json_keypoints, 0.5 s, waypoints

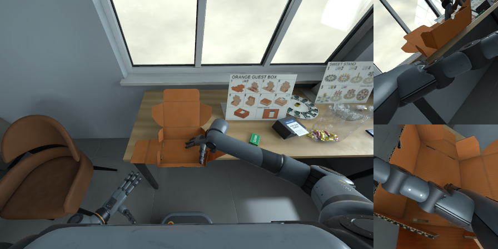R 463 -100 800, -12 -28 -95, 42 85 -30, 96, tips 124 2 32, 34 145 94, 6 158 95, -22 144 97. L 270 282 708, 44 -23 -87, -77 40 -50, 96, tips 124 -1 32, 33 -143 96, 6 -153 102, -22 -147 95. Base. Head -1 50. Camera 125 -1 1441, 64 -1 -77, -1 -100 0
{"right": {"points": [476.8, -66.9, 914.5, 438.0, -149.5, 817.3, 487.1, -50.4, 782.7], "thumb": [124.0, 1.7, 32.1], "index": [33.6, 144.9, 93.6], "middle": [5.6, 157.9, 95.2], "ring": [-21.9, 144.2, 96.8]}, "left": {"points": [217.9, 309.9, 811.8, 225.4, 304.9, 678.8, 315.0, 258.7, 736.3], "thumb": [124.0, -1.4, 31.8], "index": [33.3, -142.8, 96.5], "middle": [5.6, -152.8, 101.5], "ring": [-22.1, -146.5, 94.6]}, "base": [0.0, 0.0, 0.000], "head": [-0.011, 0.875]}

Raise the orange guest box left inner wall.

{"right": {"points": [477.6, -66.3, 907.7, 436.4, -152.0, 814.3, 484.5, -53.9, 775.1], "thumb": [124.3, 0.7, 31.5], "index": [33.4, 141.8, 96.9], "middle": [5.6, 159.4, 93.9], "ring": [-22.1, 144.4, 96.7]}, "left": {"points": [269.0, 294.8, 767.9, 285.7, 288.0, 635.9, 377.0, 256.4, 700.0], "thumb": [124.2, -0.1, 31.7], "index": [33.7, -143.4, 95.7], "middle": [5.6, -153.0, 101.1], "ring": [-22.0, -146.7, 94.7]}, "base": [0.0, 0.0, -0.001]}
